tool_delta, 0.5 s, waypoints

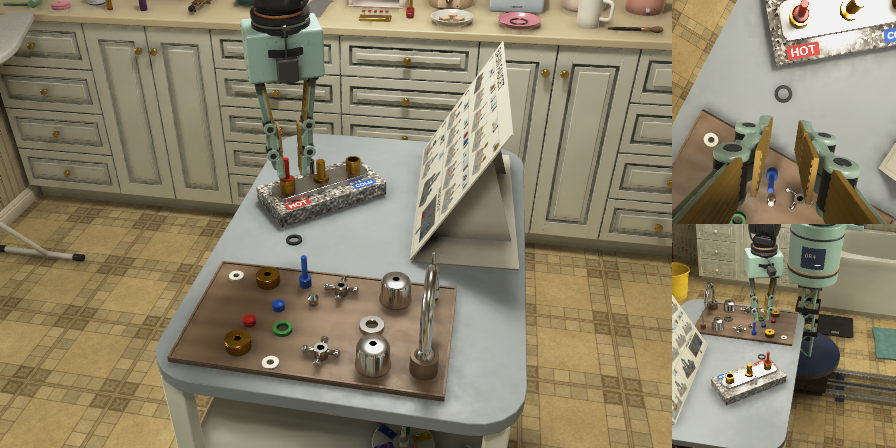R -92 579 1047, 0 100 2, 98 -1 19, 26. Base. Camera 765, -1 56 83, 100 3 0

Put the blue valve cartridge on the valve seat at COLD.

R377496558500498500501 B500500500
